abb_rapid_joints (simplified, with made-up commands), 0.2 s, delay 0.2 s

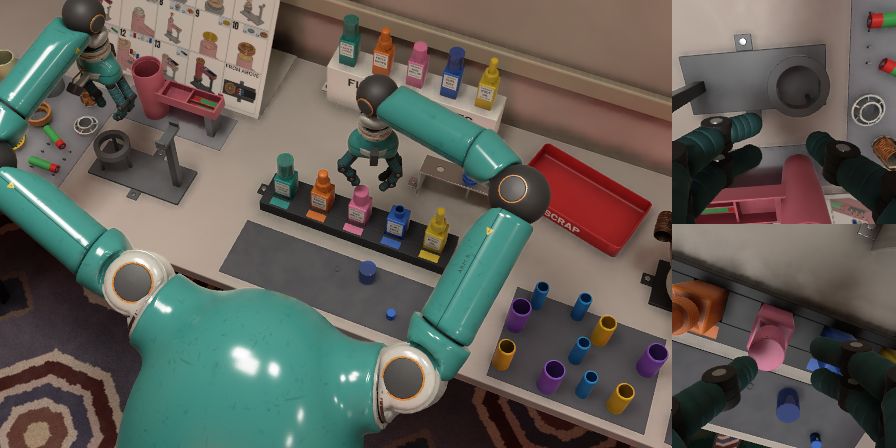R joints 154 51 -99 94 122 -83 139, 495 -33 144, -1 1 -100, 35 -94 -1, 34, tips 0 -26 145, 12 25 147, -12 25 147. L joints 151 108 -95 93 -74 109 97, 456 483 183, 0 0 -100, 17 99 0, 28, tips 0 23 146, 12 -22 147, -12 -22 146. Torso joints 278. Base. Camera -477 -301 1520, 52 18 -84, 35 -94 2
T_ROB_R: MoveAbsJ [154.2,51.1,-98.9,94.5,122.2,-83.3,138.8], v10, fine, tool0;
T_ROB_R: g_MoveTo 33.8;
T_ROB_R: Set_thumb [0.0,-26.0,145.2];
T_ROB_R: Set_index [11.5,24.8,146.8];
T_ROB_R: Set_middle [-11.5,25.2,147.0];
T_ROB_L: MoveAbsJ [150.5,108.3,-95.5,92.7,-74.5,108.6,96.6], v10, fine, tool0;
T_ROB_L: g_MoveTo 28.1;
T_ROB_L: Set_thumb [0.0,23.2,146.0];
T_ROB_L: Set_index [11.5,-22.2,147.0];
T_ROB_L: Set_middle [-11.5,-21.9,146.3];
Set_torso [278.5];
Set_base [0.0,0.0,0.0];

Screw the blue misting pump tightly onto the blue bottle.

T_ROB_R: MoveAbsJ [147.2,57.3,-93.1,90.5,116.6,-89.6,83.6], v200, fine, tool0;
T_ROB_R: g_MoveTo 34.1;
T_ROB_R: Set_thumb [0.0,-26.6,145.2];
T_ROB_R: Set_index [11.5,25.2,146.9];
T_ROB_R: Set_middle [-11.5,24.8,146.9];
T_ROB_L: MoveAbsJ [150.4,108.3,-95.6,92.8,-74.5,108.5,96.6], v10, fine, tool0;
T_ROB_L: g_MoveTo 28.3;
T_ROB_L: Set_thumb [0.0,23.2,145.9];
T_ROB_L: Set_index [11.5,-21.8,147.0];
T_ROB_L: Set_middle [-11.5,-22.0,146.2];
Set_torso [279.4];
Set_base [-0.1,-0.1,0.0];
